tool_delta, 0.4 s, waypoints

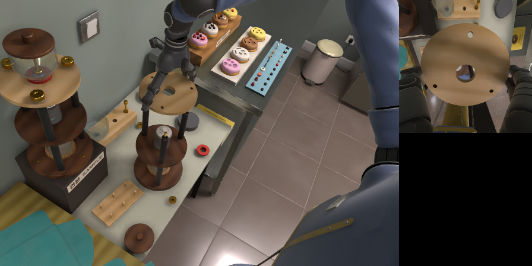R 26 679 704, 0 100 2, 63 -1 78, 152, tips 0 -103 170, 15 101 171, -15 101 171. Camera 1816, 14 77 62, 98 -18 0

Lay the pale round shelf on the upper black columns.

R466463514501500475500t500518508i500484507m500486506
